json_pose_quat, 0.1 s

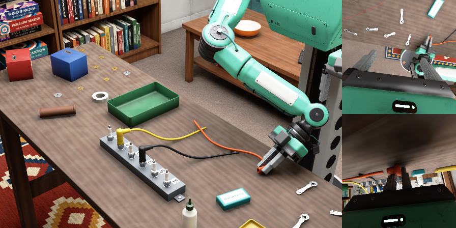R 482 206 20, 75 -19 -63, 24 97 0, 13. L 471 403 320, 0 0 -100, 0 -100 0, 110. Camera 1405 884 924, -54 -64 -54, -77 64 0
{"right": {"position": [0.482, 0.206, 0.020], "rotation": [0.427, 0.110, 0.896, -0.055], "gripper": 0.013}, "left": {"position": [0.471, 0.403, 0.320], "rotation": [0.001, 1.000, 0.000, -0.001], "gripper": 0.110}}

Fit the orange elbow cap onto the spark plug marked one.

{"right": {"position": [0.484, 0.206, 0.042], "rotation": [0.427, 0.110, 0.896, -0.054], "gripper": 0.000}, "left": {"rotation": [0.001, 1.000, 0.000, 0.000]}}
